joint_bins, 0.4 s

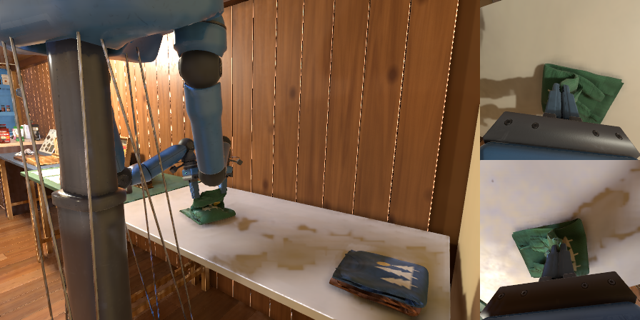R joints -22 21 88 1 -108 -129, 524 -35 117, 1 2 -100, -49 -87 -2, 4. L joints -20 3 110 16 -112 -2, 403 36 117, -8 -24 -97, 47 85 -25, 6. Torso joints 737. Base. Camera -557 -627 482, 89 41 -17, 42 -91 0

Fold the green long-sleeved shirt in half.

134 119 144 132 125 124 4 111 127 135 112 127 139 20 128 128 128 128
